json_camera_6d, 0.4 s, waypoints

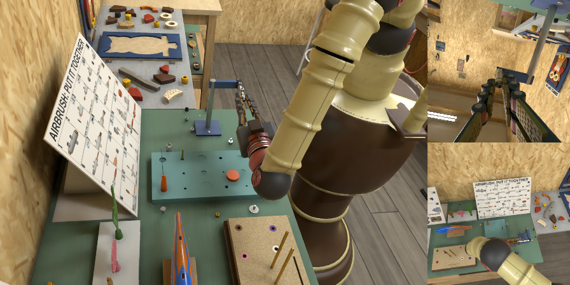R 82 -110 924, -14 -69 71, -97 23 3, 12. Base. Camera 713, 10 -73 -68
{"arm": {"position": [0.082, -0.110, 0.924], "rotation": [0.180, 0.686, 0.705, -0.973, 0.229, 0.026], "gripper": 0.012}, "base": [0.000, 0.000, 0.000]}

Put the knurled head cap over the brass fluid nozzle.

{"arm": {"position": [0.081, -0.109, 0.924], "rotation": [-0.132, 0.725, 0.676, -0.980, 0.009, -0.201], "gripper": 0.027}, "base": [0.000, -0.001, 0.000]}
